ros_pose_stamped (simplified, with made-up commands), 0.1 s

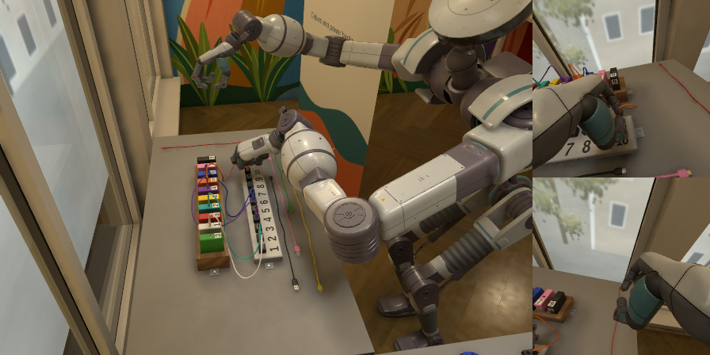R 805 -396 241, 12 34 -93, 98 -17 6, 6, tips 24 39 134, 26 77 136, 8 54 93. L 705 -184 50, 12 -36 -93, -98 -17 -6, 0, tips 25 -46 133, 28 -68 135, 9 -56 79. Base. Camera 811 942 880, -12 -78 -61, -99 15 0
right_pose: {position: {x: 0.8055, y: -0.3957, z: 0.2410}, orientation: {x: -0.747, y: -0.638, z: -0.159, w: 0.094}}
right_gripper: {position: 0.0064}
right_thumb: {thumb_x: 0.0241, thumb_y: 0.0389, thumb_z: 0.1336}
right_index: {index_x: 0.0264, index_y: 0.0770, index_z: 0.1356}
right_middle: {middle_x: 0.0081, middle_y: 0.0545, middle_z: 0.0935}
left_pose: {position: {x: 0.7054, y: -0.1844, z: 0.0501}, orientation: {x: 0.746, y: -0.638, z: 0.166, w: 0.098}}
left_gripper: {position: 0.0000}
left_thumb: {thumb_x: 0.0248, thumb_y: -0.0457, thumb_z: 0.1333}
left_index: {index_x: 0.0281, index_y: -0.0680, index_z: 0.1350}
left_middle: {middle_x: 0.0089, middle_y: -0.0555, middle_z: 0.0787}
base: {forward: 0.0000, left: 0.0000, turn_left: 0.000}

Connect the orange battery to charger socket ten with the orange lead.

right_pose: {position: {x: 0.8069, y: -0.3957, z: 0.2399}, orientation: {x: -0.748, y: -0.638, z: -0.159, w: 0.095}}
right_thumb: {thumb_x: 0.0241, thumb_y: 0.0390, thumb_z: 0.1336}
right_index: {index_x: 0.0266, index_y: 0.0773, index_z: 0.1359}
right_middle: {middle_x: 0.0080, middle_y: 0.0544, middle_z: 0.0933}
left_pose: {position: {x: 0.7059, y: -0.1846, z: 0.0397}, orientation: {x: 0.747, y: -0.637, z: 0.163, w: 0.099}}
left_gripper: {position: 0.0006}
left_thumb: {thumb_x: 0.0287, thumb_y: -0.0708, thumb_z: 0.1173}
left_index: {index_x: 0.0331, index_y: -0.0450, index_z: 0.1191}
base: {forward: 0.0000, left: -0.0001, turn_left: 0.000}
